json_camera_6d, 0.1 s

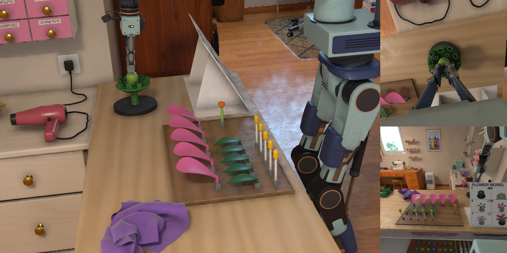R -209 -214 1867, -3 91 41, -20 -41 89, 14. Base. Camera 1527, -7 -90 -42
{"arm": {"position": [-0.209, -0.214, 1.867], "rotation": [-0.980, 0.058, -0.189, -0.196, -0.407, 0.892], "gripper": 0.014}, "base": [0.000, 0.000, 0.000]}

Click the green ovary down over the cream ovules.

{"arm": {"position": [-0.209, -0.214, 1.867], "rotation": [-0.980, 0.058, -0.188, -0.195, -0.409, 0.892], "gripper": 0.000}, "base": [0.000, 0.000, 0.000]}
